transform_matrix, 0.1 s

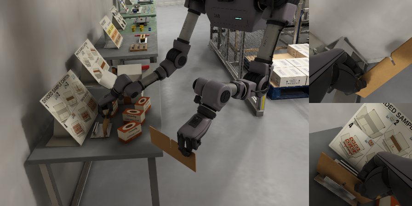R 574 -397 76, 7 -5 -100, 82 -56 9, 0, tips 15 39 124, 21 52 125, 5 51 125, -11 40 62, -27 37 57. L 584 271 227, 9 0 -100, -100 3 -9, 0, tips 15 -40 124, 21 -53 125, 5 -52 125, -12 -43 56, -28 -40 51. Base. Camera 1093 845 814, -50 -74 -46, -80 59 -7
right matrix: 0.561 0.825 0.069 0.574 0.828 -0.558 -0.054 -0.397 -0.006 0.087 -0.996 0.076; gripper: 0.000; thumb: 0.015 0.039 0.124; index: 0.021 0.052 0.125; middle: 0.005 0.051 0.125; ring: -0.011 0.040 0.062; little: -0.027 0.037 0.057
left matrix: -0.034 -0.996 0.087 0.584 -0.999 0.034 0.001 0.271 -0.004 -0.087 -0.996 0.227; gripper: 0.000; thumb: 0.015 -0.040 0.124; index: 0.021 -0.053 0.125; middle: 0.005 -0.052 0.125; ring: -0.012 -0.043 0.056; little: -0.028 -0.040 0.051
base: 0.000 0.000 0.000

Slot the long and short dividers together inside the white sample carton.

right matrix: 0.561 0.825 0.069 0.574 0.828 -0.559 -0.054 -0.397 -0.006 0.087 -0.996 0.076; thumb: 0.018 0.059 0.115; index: 0.020 0.041 0.120; middle: 0.005 0.041 0.119; ring: -0.011 0.040 0.059; little: -0.027 0.037 0.055
left thumb: 0.017 -0.061 0.116; index: 0.020 -0.041 0.120; middle: 0.005 -0.044 0.121; ring: -0.012 -0.042 0.056; little: -0.027 -0.040 0.051
